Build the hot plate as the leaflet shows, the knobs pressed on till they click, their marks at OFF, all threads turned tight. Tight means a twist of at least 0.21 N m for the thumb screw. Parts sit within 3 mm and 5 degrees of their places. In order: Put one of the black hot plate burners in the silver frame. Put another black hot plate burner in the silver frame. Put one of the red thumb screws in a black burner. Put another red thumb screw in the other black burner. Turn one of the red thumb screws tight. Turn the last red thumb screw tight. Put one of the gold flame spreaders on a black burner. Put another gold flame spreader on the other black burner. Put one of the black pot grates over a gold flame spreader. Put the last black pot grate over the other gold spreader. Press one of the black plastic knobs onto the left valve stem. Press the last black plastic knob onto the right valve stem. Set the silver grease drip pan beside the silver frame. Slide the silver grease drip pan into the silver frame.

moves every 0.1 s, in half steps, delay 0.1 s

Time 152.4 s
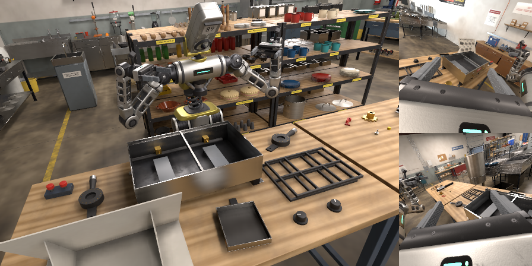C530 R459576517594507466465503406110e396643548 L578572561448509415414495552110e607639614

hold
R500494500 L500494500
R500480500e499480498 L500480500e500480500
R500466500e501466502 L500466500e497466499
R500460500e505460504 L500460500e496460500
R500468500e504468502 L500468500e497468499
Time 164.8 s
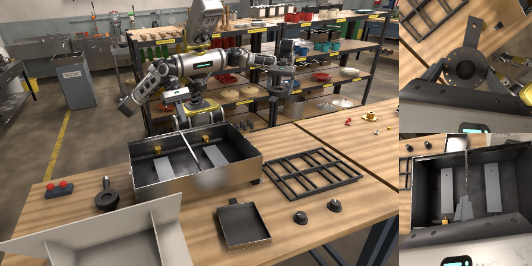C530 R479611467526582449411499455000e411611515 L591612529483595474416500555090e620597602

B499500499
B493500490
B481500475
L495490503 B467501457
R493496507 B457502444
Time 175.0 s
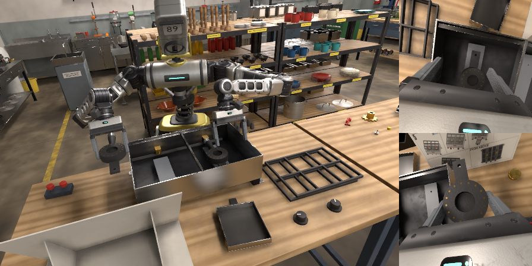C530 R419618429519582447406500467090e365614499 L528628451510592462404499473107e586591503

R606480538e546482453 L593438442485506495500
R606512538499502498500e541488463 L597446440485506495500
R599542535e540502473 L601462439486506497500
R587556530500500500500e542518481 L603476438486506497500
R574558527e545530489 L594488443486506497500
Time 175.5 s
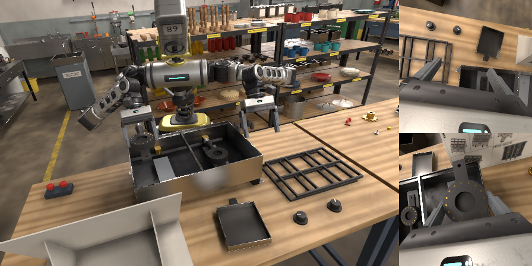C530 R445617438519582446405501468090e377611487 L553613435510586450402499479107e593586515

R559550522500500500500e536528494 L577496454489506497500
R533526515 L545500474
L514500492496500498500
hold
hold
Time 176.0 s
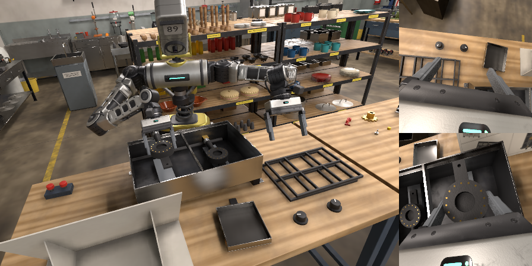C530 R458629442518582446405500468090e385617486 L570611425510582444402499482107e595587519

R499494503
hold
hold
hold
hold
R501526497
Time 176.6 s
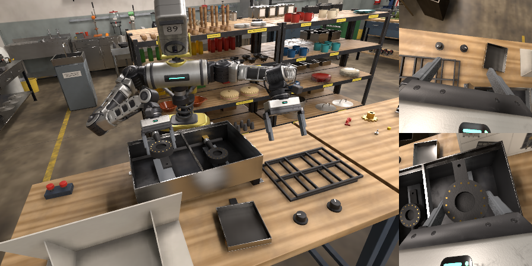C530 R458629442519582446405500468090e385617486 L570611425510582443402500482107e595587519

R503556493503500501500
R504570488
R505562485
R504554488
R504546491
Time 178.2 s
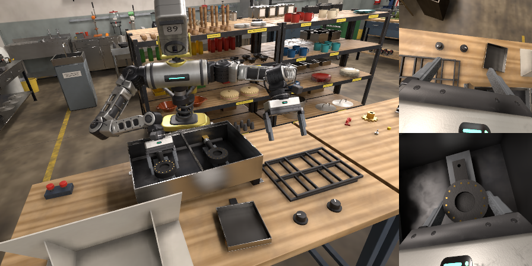C530 R457653443518582447405500468090e381627494 L570611425510582443402500482107e595587519

hold
hold
R499496503
hold
hold
R501500502500500500517
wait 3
R498486501
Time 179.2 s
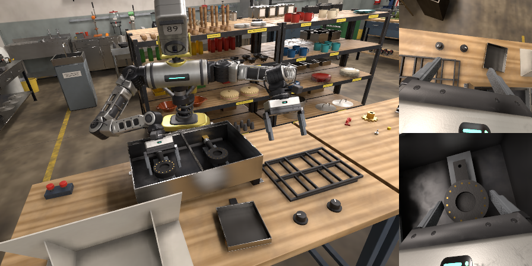C530 R458653443519582446405500468107e382627494 L570611425510582443402500482107e595587519

R498452501
R497418499500510500460
R494398499500526500460e522440448
R473400498500536500460e503410448
R434422496501538502478e462404474 L500500500
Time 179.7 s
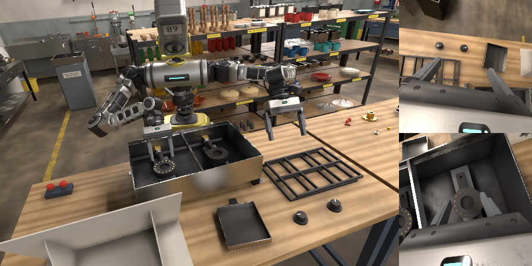C530 R457635443512582444402501479054e384620488 L570611425510582443402500482107e595587519

R401450496501538502500e432414505
R384472495500540500500e424448529
R377486496500540500500
R377496496502540499500
R377498496500540500500
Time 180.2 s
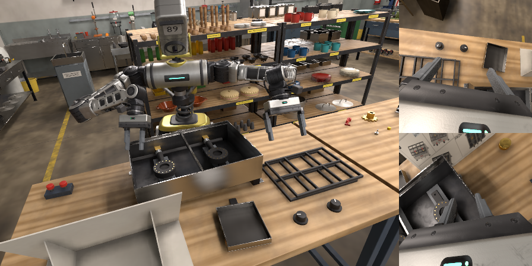C530 R428625442491582444401500516044e369602490 L570611425510582443402500482107e595587519

R377500496501540502500
R377502496501538502500
R377506496500538500500
R379510498498540501500
R381516499498540501500
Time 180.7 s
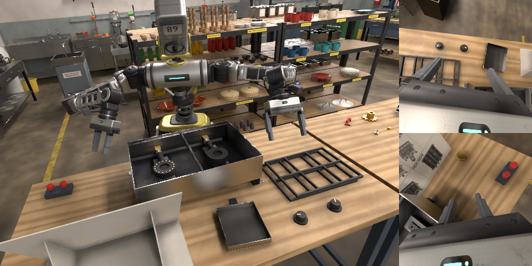C530 R395625441472582451414501550044e354600505 L569611425510582443402500482107e595587519

R384526499501538502500
R386536498501540502500
R388546499500540500500
R397558501500538500500
R402566502498538501500e493502519
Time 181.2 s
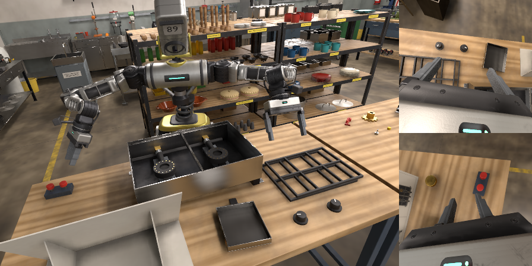C530 R364635441456583465438500578044e347598517 L570611425510582443402500482107e595587519

R407572502498540501500e498506508
R416570501499536503500
R430564501501530502500
R452544502500522500500
R479518501
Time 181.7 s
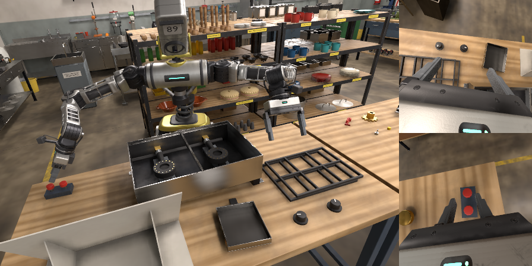C530 R342653441446582481466500594044e347601519 L569611425510582443402500482107e595587519

R497502499
hold
hold
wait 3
R482524494
R470546490
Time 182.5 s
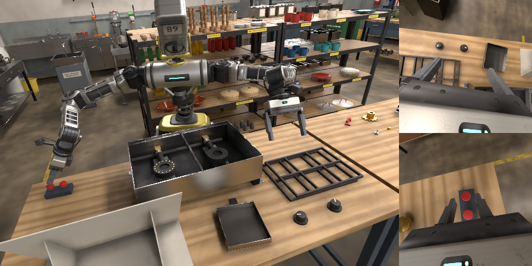C530 R340654441446582482468500595044e347602519 L570611425510582443402500482107e595587519

R477552493
R491538496
R500522500
hold
hold
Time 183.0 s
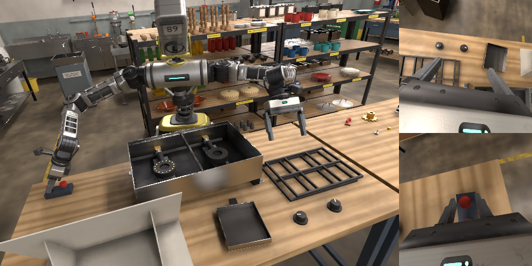C530 R336664440446582482468500595044e348605518 L570611425510582443402500482107e595587519

hold
R500500500500500500460
R500500500500500500460
R500500500500500500463
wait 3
R502464499
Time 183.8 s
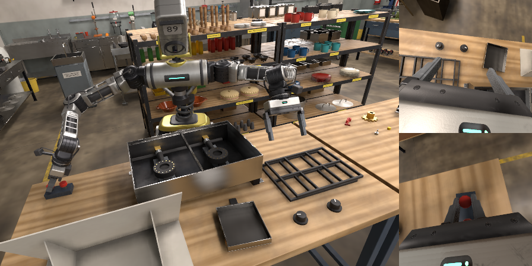C530 R336664440446582482468500595026e348605518 L570611425510582443402500482107e595587519

R509428499500496500500
R538412500500484500500
R568416500500472500500
R588422497500466500500
R595426497500466500500
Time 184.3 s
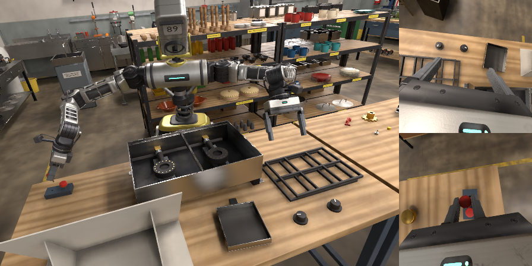C530 R344647440448582475457500590026e346600520 L569611425510582443402500482107e595587519

R599430500500466500500
R602430500502464499500
R603434499502464499500e514486465
R605438498500464500500e520488457
R610446499500464500500
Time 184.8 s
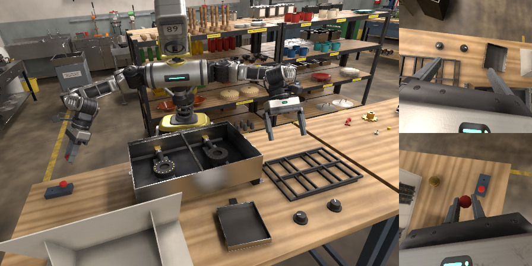C530 R371628439459582460430500572026e348597516 L569611425510582443402500482107e595587519

R614452502500464500500
R616460501500466500500
R620470500500466500500e540486440
R623480501502464499500e538466443
R624486503502464499500e547466443
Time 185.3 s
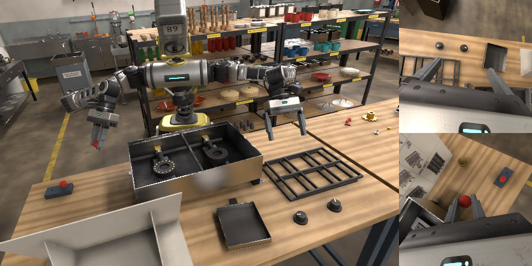C530 R401616440474582449411500545026e357595501 L569611425510582443402500482107e595587519

R623492504500464500500e549472446
R624498503499464498500e557478448 Le502492499
R625500504499464498500
R625500504502464499500
R625500504500464500500
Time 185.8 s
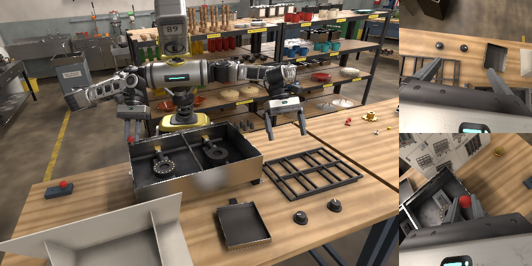C530 R435614440492582443401500514026e371589486 L569611425510582443402500482107e595586519

R625500504499466498500
R624500505499464498500
R624500505500464500500
R624498505500464500500
R625500507499464498500
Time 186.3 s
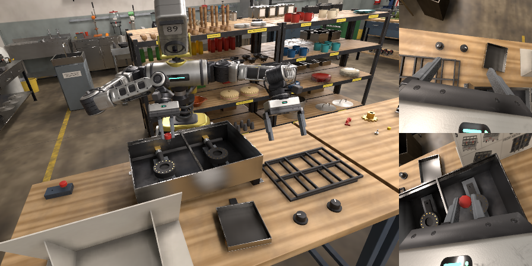C530 R469614442511582444402499481026e393588475 L569611425510582443402500482107e595586519

R625504507499464498500
R623512508501464497500
R617526507501464497500
R607544506499464498500
R579574505499464498500
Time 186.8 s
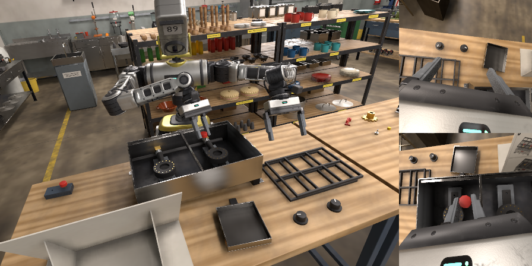C530 R502617444529582451414500450026e416589472 L570611425510582443402500482107e595586519

R547596504500466500500
R520600502500470500500
R507586503499474498500
R498552501501484497500
hold
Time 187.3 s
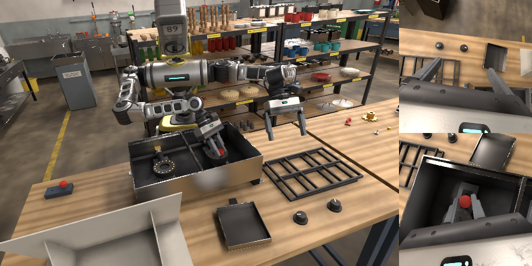C530 R514639445542582461432499427026e420601474 L569611425510582443402500482107e595586519

R497502499
hold
hold
R500500500
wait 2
R517504485
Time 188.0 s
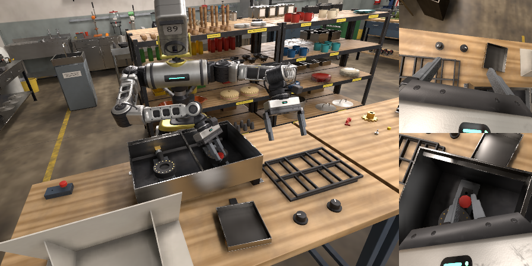C530 R514642445543582462434500425026e419602474 L570611425510582443402500482107e595586519

R531510471499500503500
R529516475
R517520485
R506522494
R502520499
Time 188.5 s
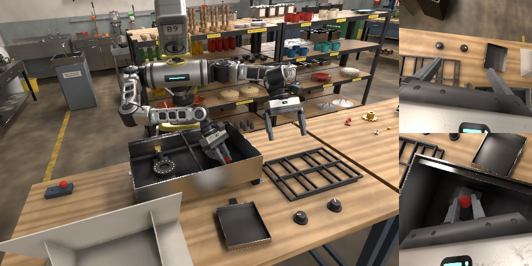C530 R520646440542582462434499425026e425602475 L570611425510582443402500482107e595586519

R500518500
R500516500
R500510500
hold
hold
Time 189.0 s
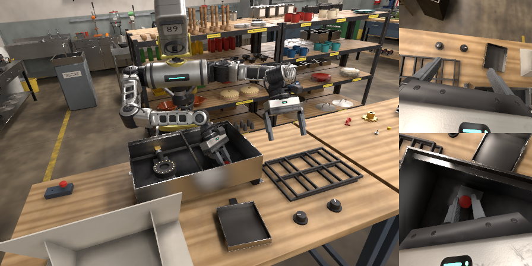C530 R520649440543582462434499425026e426605475 L569611426510582443402500482107e595586519

R500502500500500500517 L478502507508486502460
L453502515515470505460
L432506519520458506460
R499494498 L423510524522452510471
R497462499500502500500 L420522526524450511500
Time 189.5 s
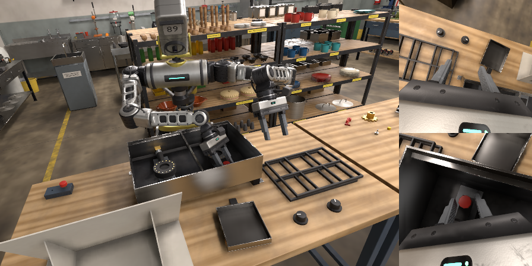C530 R520649440542582462434499425043e426605475 L559612429519588456408499460049e591585510

R487428499501506502500 L423534527523448514500
R452418499505514504500 L424544526521448515500e457502447
R415426499509524506500e472478489 L425550523521448518500e462490458
R391434500510530508500e430456490 L428552521517448520500e469490465
R385440501509530506500 L430554520514448522500
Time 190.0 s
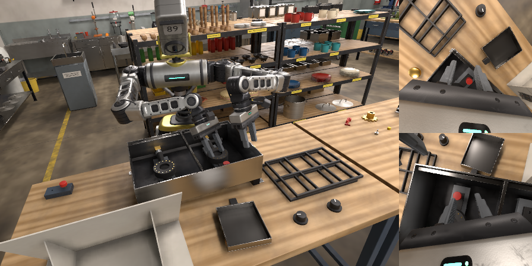C530 R507632440534585460425500434043e420598473 L538623436519597485438500422043e579585495

R382444500510530508500 L430558520512448523500
R382446500511532507500 L429556518510450524500
R380452500511532507500 L438548518508456521500
R376458502511530507500 L451538512506464517500
R373468501511530507500 L473522505502480511500
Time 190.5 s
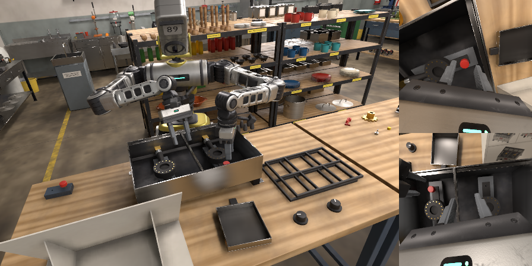C530 R475617440518590460409500458043e399587474 L520637441503600500477500403043e572591489

R372474502512532504500 L491508501500494504500
R372482502512532504500
R369488502512532504500
R369494502514530503500 L500500500
R370500503513530501500
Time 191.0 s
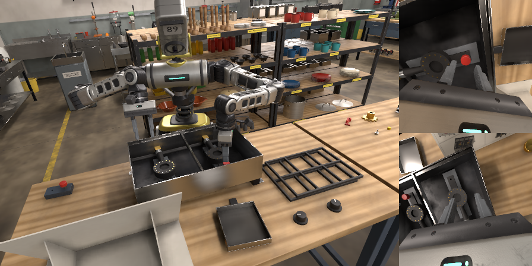C530 R441611440505594467401500486043e377585482 L518639441500600500483500401043e571593489

R372508502513530501500
R373514504513532501500
R374522503512532500500
R377530504512530500500
R380542504512530500500
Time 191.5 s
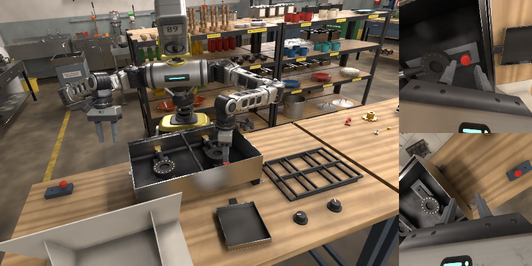C530 R407615441497597478401500514043e359586497 L518639441500600500483500401043e572593489

R386552503512530497500
R391562502512530497500
R396570504511530498500
R401576503510530496500
R403580504508530495500e484506531
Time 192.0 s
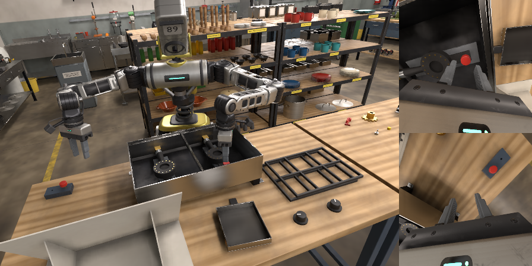C530 R377631442495599490409500541043e349591511 L518639441500600500483500401043e572593489

R405580503508530495500
R408578503508530495500
R417572503508528495500
R431558503507522496500
R462534500503512498500
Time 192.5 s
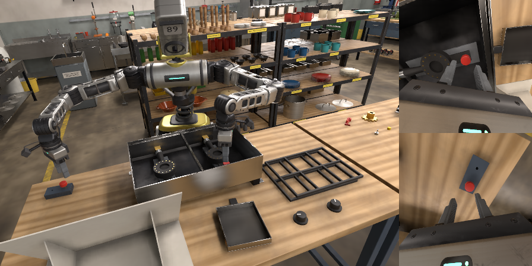C530 R353652443499600499423500564043e347594516 L518639441500600500483500401043e572593489

R488512500
hold
hold
hold
hold
hold
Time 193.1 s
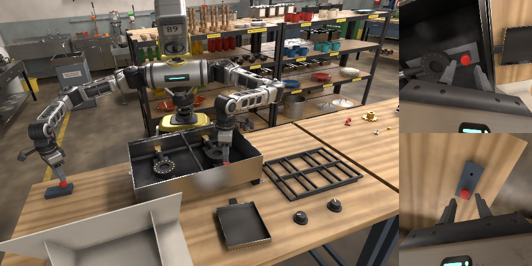C530 R350654443500600500425500566043e347595515 L518639441500600500483500401043e572593489

hold
R501528497 L500518500
R500554496 L500536500
R499554498 L500544500500498500500
R499536498 L499542498
R500520500 L500534500
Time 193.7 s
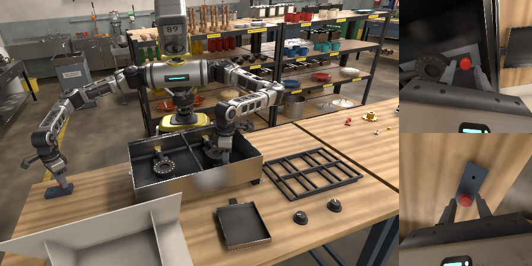C530 R349663443500600500425500566043e348597514 L518646441500600501484500401043e572596489

L500524500
L500512500
hold
L500500500
R500500500500500500460
R500500500500500500460
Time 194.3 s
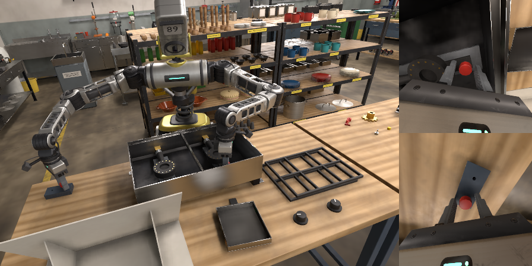C530 R349665443500600500425500566043e349598514 L518650441500600500484500401043e571598489

R500500500500500500461
hold
L500500500500500500460
L500500500500500500460
L500500500500500500460
